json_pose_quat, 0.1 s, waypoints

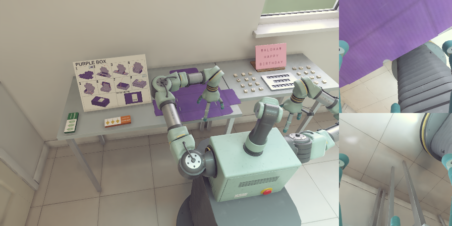R 319 -395 848, 0 0 -100, 0 100 0, 142, tips 0 -82 147, 71 41 147, -71 41 147. L 453 8 870, 0 0 -100, 0 -100 0, 142, tips 0 82 147, 71 -41 147, -71 -41 147. Base. Camera -358 354 1724, 69 -10 -72, -16 -99 -2
{"right": {"position": [0.319, -0.395, 0.848], "rotation": [0.001, 0.000, -1.000, -0.001], "gripper": 0.142, "thumb": [0.000, -0.082, 0.147], "index": [0.071, 0.041, 0.147], "middle": [-0.071, 0.041, 0.147]}, "left": {"position": [0.453, 0.008, 0.870], "rotation": [0.001, -1.000, 0.000, 0.001], "gripper": 0.142, "thumb": [0.000, 0.082, 0.147], "index": [0.071, -0.041, 0.147], "middle": [-0.071, -0.041, 0.147]}, "base": [0.000, 0.000, 0.000]}

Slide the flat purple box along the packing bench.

{"right": {"position": [0.331, -0.383, 0.850], "rotation": [-0.005, 0.042, -0.999, -0.026]}, "left": {"rotation": [0.000, -1.000, 0.000, 0.000]}, "base": [0.000, -0.001, 0.000]}
